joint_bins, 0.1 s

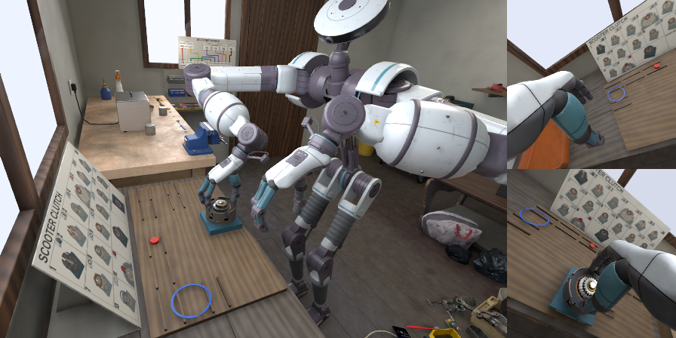R joints 110 32 -110 128 -141 86 -70, 573 -3 111, 0 0 -100, 99 -11 0, 75, tips 21 10 153, 30 104 155, 6 108 154. L joints 93 80 -66 130 61 -72 53, 600 343 285, 0 0 -100, -100 0 0, 86, tips 21 -5 153, 30 -111 154, 5 -111 154. Torso joints 484. Base. Camera 953 734 647, -51 -74 -44, -84 53 8

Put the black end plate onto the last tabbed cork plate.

128 128 128 128 128 128 128 174 128 128 128 128 129 128 128 128 128 128 128 128 128 128 128 128 185 128 128 128 128 128 128 128 128 128 128 128 128 128
